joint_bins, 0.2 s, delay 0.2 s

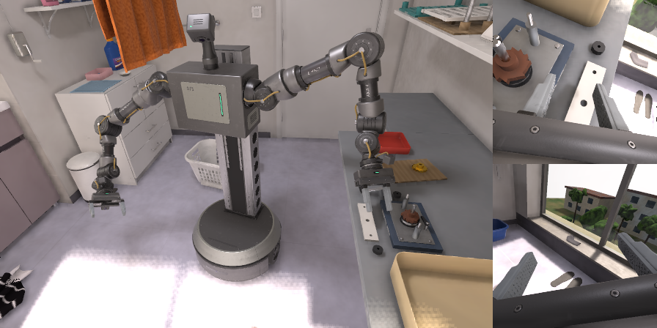R joints 35 56 -87 80 30 35 -142, 538 -302 707, 60 80 -7, 74 -53 41, 110. L joints -2 123 -76 115 32 -17 -62, 327 721 884, 68 32 -66, 43 -90 0, 52. Torso joints 632. Base. Camera 1077 644 1514, -74 -37 -56, -41 91 -7

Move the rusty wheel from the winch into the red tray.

128 128 128 128 128 128 128 255 121 129 137 120 103 117 165 120 128 128 128 128
